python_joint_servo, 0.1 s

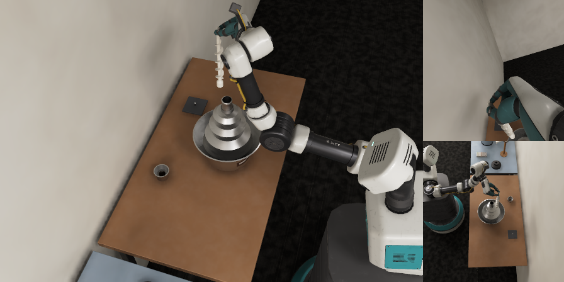R joints 109 7 66 -52 -103 86, 600 -435 569, 79 -32 -53, -38 -93 0, 1, tips 15 36 124, 16 58 125, 7 45 65, -10 41 58, -21 41 53. Torso joints 157. Base. Camera 436 607 1397, 12 -60 -79, -99 -15 -4
arm.servo_j([1.901, 0.116, 1.150, -0.904, -1.803, 1.498])
arm.gripper.move(0.001)
arm.move_thumb(0.015, 0.036, 0.124)
arm.move_index(0.016, 0.058, 0.125)
arm.move_middle(0.007, 0.045, 0.065)
arm.move_ring(-0.010, 0.041, 0.058)
arm.move_little(-0.021, 0.041, 0.053)
torso.move(0.157)
base.move(0.000, 0.000, 0.000)

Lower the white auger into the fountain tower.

arm.servo_j([1.905, 0.038, 1.152, -1.073, -1.864, 1.532])
arm.gripper.move(0.000)
arm.move_thumb(0.016, 0.042, 0.122)
arm.move_index(0.017, 0.053, 0.123)
arm.move_ring(-0.011, 0.042, 0.058)
